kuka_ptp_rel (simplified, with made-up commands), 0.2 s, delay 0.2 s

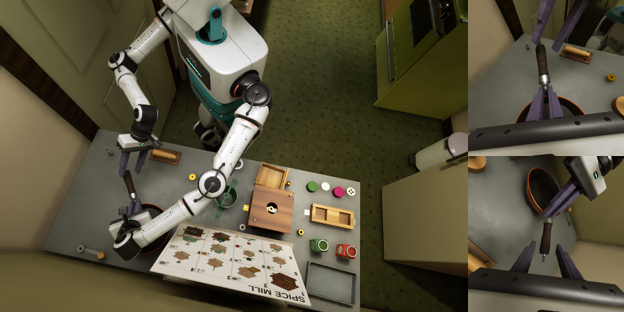R joints 69 1 -76 94 -148 87 -8, 533 119 970, 62 21 -76, 78 -4 63, 53. L joints 74 29 -69 32 -68 95 -102, 580 223 913, -16 -65 -74, -97 23 0, 11. Torso joints 382. Base. Camera 408 559 1866, -25 -28 -93, -82 57 5

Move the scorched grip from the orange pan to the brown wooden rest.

R: PTP_REL {A1 -0.05, A2 -0.11, A3 -0.09, A4 -0.32, A5 -0.07, A6 -0.23, A7 -0.05}
L: PTP_REL {A1 0.01, A2 -0.03, A3 0.00, A4 -0.07, A5 0.00, A6 0.02, A7 -0.04}
L: GRIP(0.2)
